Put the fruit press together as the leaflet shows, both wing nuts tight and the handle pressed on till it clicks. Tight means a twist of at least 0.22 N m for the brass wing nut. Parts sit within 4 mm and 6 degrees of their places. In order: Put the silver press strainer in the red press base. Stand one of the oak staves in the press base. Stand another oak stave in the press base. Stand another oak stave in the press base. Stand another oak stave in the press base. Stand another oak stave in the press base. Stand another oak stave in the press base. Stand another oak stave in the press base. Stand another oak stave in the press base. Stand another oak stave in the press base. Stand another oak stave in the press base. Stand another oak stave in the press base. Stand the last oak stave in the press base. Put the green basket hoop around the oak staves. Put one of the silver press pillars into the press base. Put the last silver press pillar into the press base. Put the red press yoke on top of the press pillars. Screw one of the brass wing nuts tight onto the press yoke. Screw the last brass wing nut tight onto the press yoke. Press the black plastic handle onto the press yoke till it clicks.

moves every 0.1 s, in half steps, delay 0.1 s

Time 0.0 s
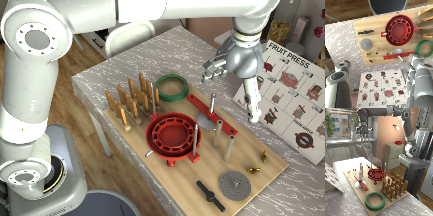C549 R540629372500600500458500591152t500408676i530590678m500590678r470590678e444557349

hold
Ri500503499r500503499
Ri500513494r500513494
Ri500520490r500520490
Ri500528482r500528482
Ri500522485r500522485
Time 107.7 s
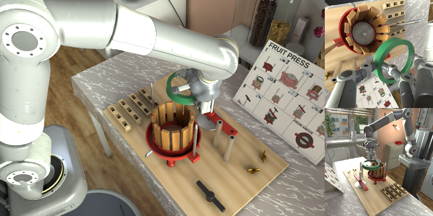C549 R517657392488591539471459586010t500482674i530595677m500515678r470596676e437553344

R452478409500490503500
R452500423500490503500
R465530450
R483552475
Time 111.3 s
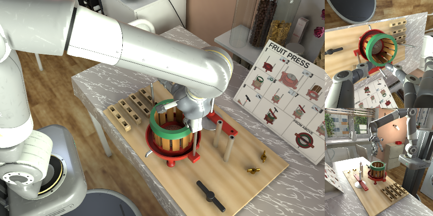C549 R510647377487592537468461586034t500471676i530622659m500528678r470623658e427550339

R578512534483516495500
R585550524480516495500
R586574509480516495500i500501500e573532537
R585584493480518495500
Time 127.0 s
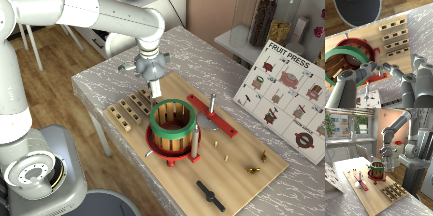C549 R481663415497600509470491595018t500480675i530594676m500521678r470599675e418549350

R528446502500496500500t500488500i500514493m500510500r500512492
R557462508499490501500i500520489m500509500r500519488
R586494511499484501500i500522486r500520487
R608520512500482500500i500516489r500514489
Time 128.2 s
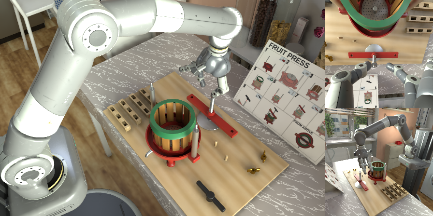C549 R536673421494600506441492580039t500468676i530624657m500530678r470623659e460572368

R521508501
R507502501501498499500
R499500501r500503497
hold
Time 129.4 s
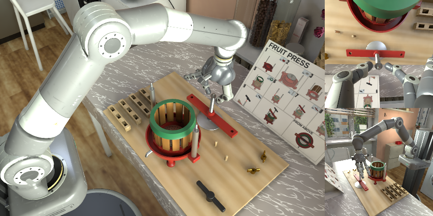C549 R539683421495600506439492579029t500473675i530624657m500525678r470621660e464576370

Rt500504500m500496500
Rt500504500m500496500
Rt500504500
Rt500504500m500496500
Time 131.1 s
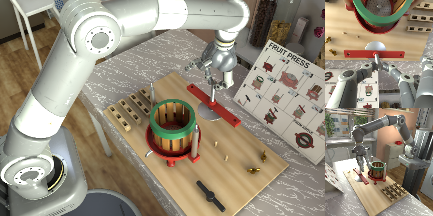C549 R537659419495600507439492579009t500483675i530610668m500515678r470609670e457569366

R469386475i500492505r500498501
R458392468i500492505r500496502
R448400461i500492504
R440408453i500491504r500495503
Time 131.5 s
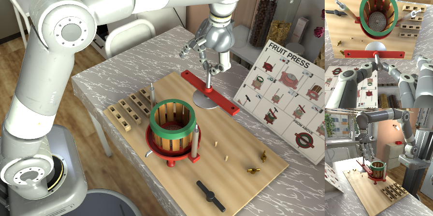C549 R528637413496600507439492579009t500483675i530601673m500515678r470604672e445560359

R431418447500502503500r500496502
R424430443
R424448443
R428466445r500498501
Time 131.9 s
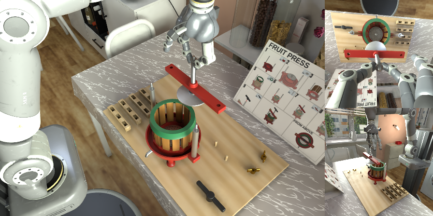C549 R512622401496600508440491579009t500483675i530595676m500515678r470600675e428551349

R440484453500500503500
R450496463
R464506474
R476512482
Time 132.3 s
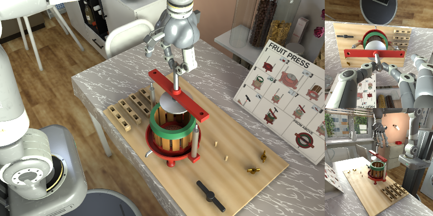C549 R501622393495600508440490579009t500483675i530595676m500515678r470598675e416548343

R489512489
R497508494
R499502499
hold
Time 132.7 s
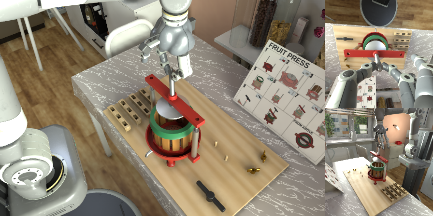C549 R499625392494600508440490579009t500483675i530595676m500515678r470598675e415548342

hold
hold
hold
R500500500501498501500
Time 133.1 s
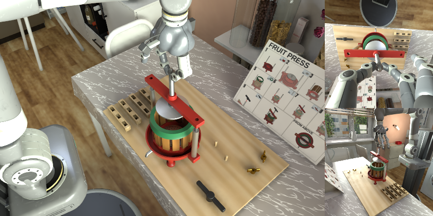C549 R499625392494600508440490579009t500483675i530595676m500515678r470598675e415548342

R500504500
R499512499501500501500
R499518499
R499520499
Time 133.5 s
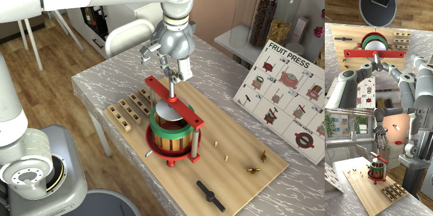C549 R499628392493599509440489579009t500483675i530595676m500515678r470598675e416548343

R500522500
R500520500
R499518499
hold
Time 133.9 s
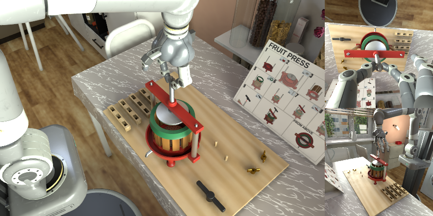C549 R499634392493599509440489579009t500483675i530595676m500515678r470598675e417548343

hold
R500500500t500523489m500464480r500499500
Rt500508497m500487495
R499498499t500499500m500501500r500501500
R500496500t500498500m500502500r500501500
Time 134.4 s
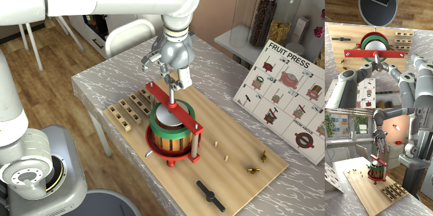C549 R499634392493599509440489579011t500482676i530595676m500516678r470598675e416548343

Rt500497500m500503500
R500492500t500496499m500503499
R499470499t500489500i500514493m500510499r500512492
R501450499t500488500i500520489m500511499r500519488
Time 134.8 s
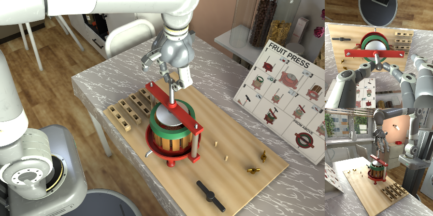C549 R499631392493599509440489579022t500476676i530597675m500522678r470600674e416548343

R511450500500502500500i500517490r500520487
R528466500499504501500t500497500i500517488m500503500r500515489
R555506498499510501500t500501500m500499500r500509493
R576544496500516500500i500509494
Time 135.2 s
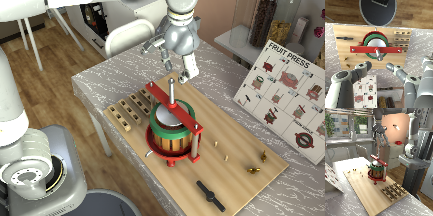C549 R505625391494599509443489581037t500469676i530619661m500529678r470620661e421549344

R586570492499518499500i500505496r500504496
R585580487499518499500
R582584485499518499500
R580586480500518497500i500501499e565528524
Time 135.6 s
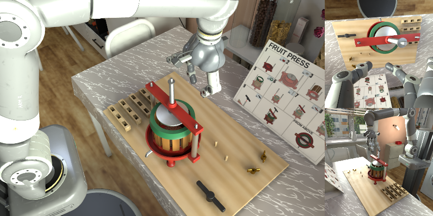C549 R524641389494599508455490589035t500470676i530624658m500528678r470624657e437554349

R577590478499518496500
R573592476499518496500
R573592471500518497500
R573592468500516497500
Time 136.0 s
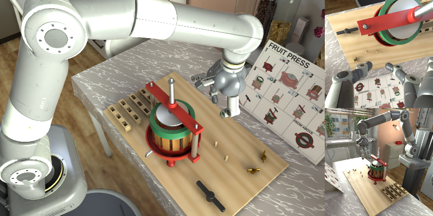C549 R541661384496600508467491594035t500470676i530624657m500528678r470624657e452562354

R570592465500516497500
R569590464500518497500
R566590458499518496500
R566592455499516496500
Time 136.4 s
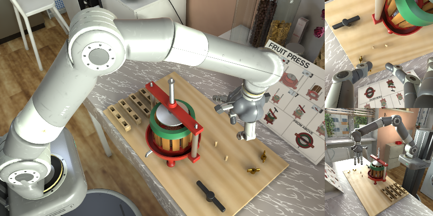C549 R556681375497600507479492598034t500470676i530624657m500528678r470624657e468574355

R564590454500516497500
R561590451500516497500
R554582452499516496500
R546572458500514497500
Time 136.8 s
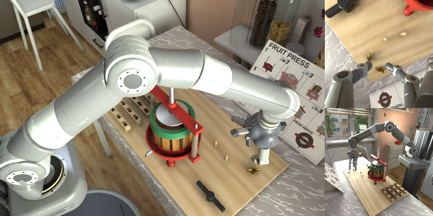C549 R569700365498600507491493599034t500470676i530624657m500528678r470624657e481589352

R535554467499510499500
R524536476499506499500
R510516487
hold
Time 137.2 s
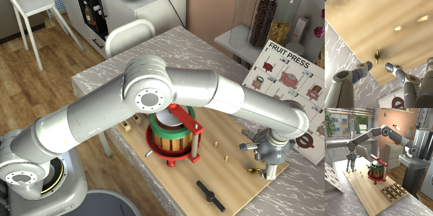C549 R575708360499600506497494600034t500470676i530624657m500528678r470624657e486597350

R500500500
hold
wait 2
R500508500t500504500m500497500
R500516500t500505500m500496500
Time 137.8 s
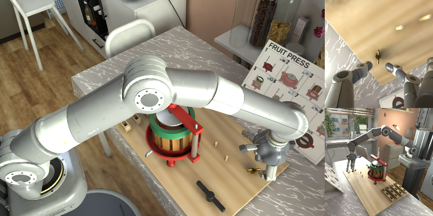C549 R575708360499600506497494600034t500470676i530624657m500528678r470624657e486597350

R500520500
R500518500t500505500m500496500
R500516500t500505500m500496500
R500514500t500505500m500496500
